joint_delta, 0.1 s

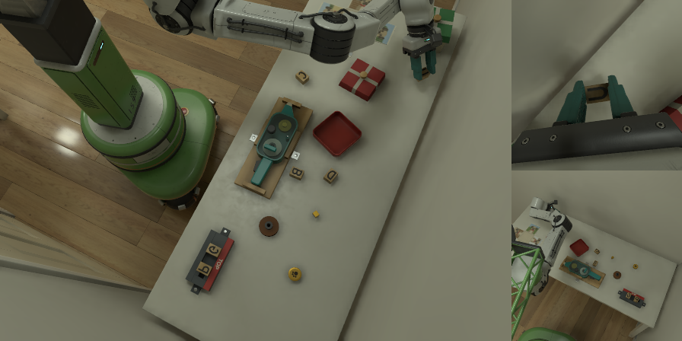R joints 10 92 -118 81 67 -84 -51, 982 120 62, 36 -45 -82, -78 -62 0, 35. Torso joints 364. Base. Camera 725 -641 1165, -14 31 -94, 97 22 -7

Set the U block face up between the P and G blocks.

R568531518603504466541465 B500500500
